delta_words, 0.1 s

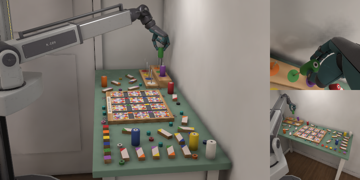R 148 372 1751, 0 100 -1, 99 0 -12, 24, tips 16 29 121, 23 68 123, 6 68 122, -8 29 64, -17 31 56. Base. Camera 557, 0 34 94, 100 0 0

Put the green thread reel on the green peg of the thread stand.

R left 1 down 4 near 1 close 15t501516495i499492498m500493497r500500499l501500501 B500500500
